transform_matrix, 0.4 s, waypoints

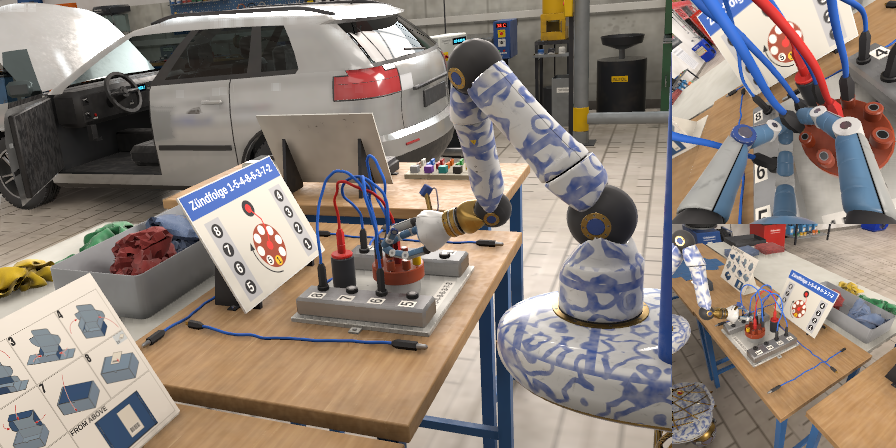R 513 -175 967, 93 -3 -36, -33 -50 -80, 7, tips 0 -3 146, 22 12 146, -4 5 148. Base. Camera -21 1236 1496, 40 -87 -30, -91 -39 -9
matrix: 0.162 -0.327 0.931 0.513 -0.864 -0.502 -0.026 -0.175 0.476 -0.801 -0.364 0.967; gripper: 0.007; thumb: 0.000 -0.003 0.146; index: 0.022 0.012 0.146; middle: -0.004 0.005 0.148
base: 0.000 0.000 0.000

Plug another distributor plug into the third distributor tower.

matrix: 0.163 -0.326 0.931 0.513 -0.864 -0.504 -0.025 -0.173 0.477 -0.800 -0.364 0.964; gripper: 0.023; thumb: 0.000 0.020 0.130; index: -0.009 -0.005 0.128; middle: 0.026 -0.015 0.120
